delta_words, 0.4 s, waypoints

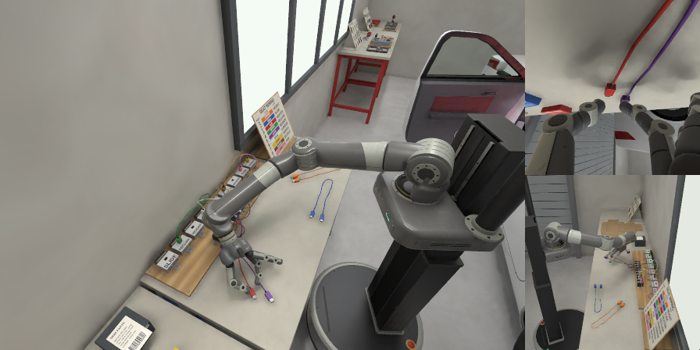R -47 900 457, 42 76 -49, 76 0 65, 24, tips 0 -25 176, 30 124 157, 0 22 178, -30 125 157. Base. Camera 951, 0 65 76, 100 1 0

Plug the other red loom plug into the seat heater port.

R left 1 down 28 cw 1 open 1t500499500i500500500m500499500r500500500 B500500500
